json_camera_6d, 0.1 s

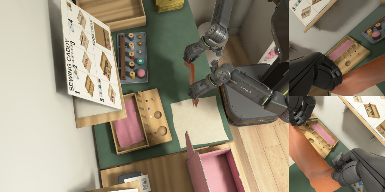R 230 -172 1380, 1 36 93, -96 26 -9, 0, tips 13 37 102, 17 49 105, 3 49 105, -10 45 102, -24 47 91. L 237 -18 1322, 1 37 93, 96 -25 9, 0, tips 13 -37 102, 17 -49 104, 3 -50 105, -11 -46 102, -24 -48 92. Base. Camera 1458, -4 -36 -93
{"right": {"position": [0.230, -0.172, 1.380], "rotation": [0.271, 0.896, -0.352, -0.962, 0.257, -0.087], "gripper": 0.000, "thumb": [0.013, 0.037, 0.102], "index": [0.017, 0.049, 0.105], "middle": [0.003, 0.049, 0.105], "ring": [-0.010, 0.045, 0.102], "little": [-0.024, 0.047, 0.091]}, "left": {"position": [0.237, -0.018, 1.322], "rotation": [-0.265, -0.897, 0.355, 0.964, -0.250, 0.089], "gripper": 0.000, "thumb": [0.013, -0.037, 0.102], "index": [0.017, -0.049, 0.104], "middle": [0.003, -0.050, 0.105], "ring": [-0.011, -0.046, 0.102], "little": [-0.024, -0.048, 0.092]}, "base": [0.000, 0.000, 0.000]}

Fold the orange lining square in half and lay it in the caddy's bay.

{"right": {"position": [0.230, -0.174, 1.381], "rotation": [0.271, 0.896, -0.352, -0.963, 0.257, -0.087], "gripper": 0.000, "thumb": [0.014, 0.042, 0.100], "index": [0.017, 0.045, 0.104], "middle": [0.003, 0.047, 0.104], "ring": [-0.010, 0.045, 0.102], "little": [-0.024, 0.047, 0.091]}, "left": {"position": [0.236, -0.019, 1.322], "rotation": [-0.265, -0.897, 0.355, 0.964, -0.250, 0.089], "gripper": 0.000, "thumb": [0.013, -0.042, 0.100], "index": [0.018, -0.046, 0.104], "middle": [0.003, -0.049, 0.104], "ring": [-0.010, -0.047, 0.102], "little": [-0.023, -0.048, 0.092]}, "base": [0.000, 0.000, 0.000]}
